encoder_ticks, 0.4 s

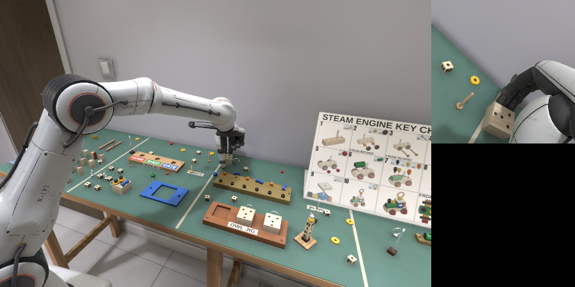R joints 32 28 83 19 42 -64, 711 -314 34, 5 -7 -100, 100 0 5, 78, tips 21 13 177, 34 111 178, 9 115 178, -14 57 94, -30 56 85. Torso joints 364. Camera -124 -455 530, 87 19 -45, 23 -97 2
2415,2362,2997,2267,2527,1322,78,21,13,177,34,111,178,9,115,178,-14,57,94,-30,56,85,364

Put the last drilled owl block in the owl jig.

2415,2362,2997,2267,2527,1322,64,21,21,177,34,105,178,9,106,178,-14,57,94,-30,56,84,364
